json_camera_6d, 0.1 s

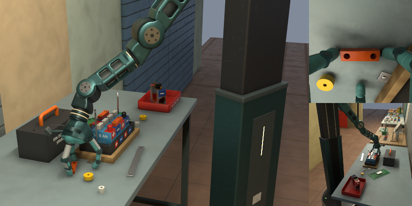R -244 200 1340, 0 94 35, 48 -31 82, 80, tips 0 -48 152, 42 25 152, -41 24 152. Base. Camera 1450, 0 -94 -35
{"arm": {"position": [-0.244, 0.200, 1.340], "rotation": [-0.877, -0.168, 0.451, 0.481, -0.307, 0.821], "gripper": 0.080, "thumb": [0.000, -0.048, 0.152], "index": [0.042, 0.025, 0.152], "middle": [-0.041, 0.024, 0.152]}, "base": [0.000, 0.000, 0.000]}

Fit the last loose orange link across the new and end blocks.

{"arm": {"position": [-0.244, 0.200, 1.339], "rotation": [-0.877, -0.168, 0.451, 0.481, -0.307, 0.821], "gripper": 0.077, "thumb": [0.000, -0.045, 0.152], "index": [0.040, 0.024, 0.152], "middle": [-0.039, 0.023, 0.152]}, "base": [0.000, 0.000, 0.000]}
